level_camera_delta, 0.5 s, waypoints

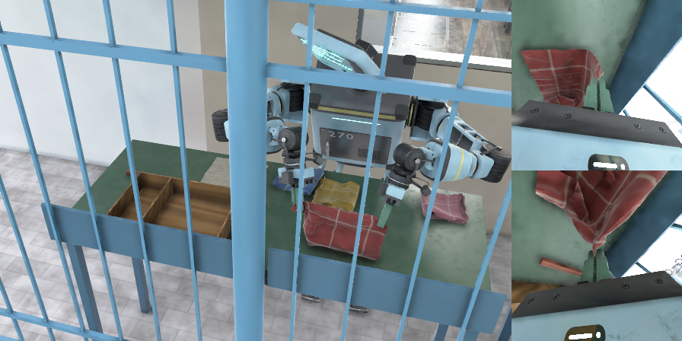R 131 1029 1270, 8 87 -48, 61 -42 -67, 2. L 370 1032 1202, -33 87 -36, -25 -44 -86, 2. Base. Camera 1170, 0 58 82, 100 0 0

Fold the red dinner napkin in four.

R488539463502511495498 L489540464500500500498 B500500500
